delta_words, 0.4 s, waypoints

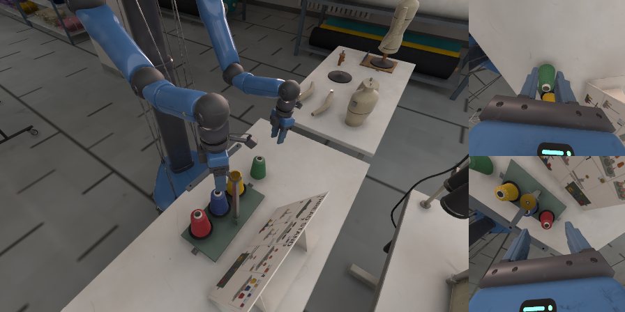R -51 533 415, 0 100 0, 20 0 -98, 70. L 174 701 749, -8 100 -4, 47 0 -88, 34. Base. Camera 884, -1 74 68, 100 1 0

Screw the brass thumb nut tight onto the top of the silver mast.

R left 52 up 16 near 40 tipaway 0 L right 0 tipaway 0 B500500500
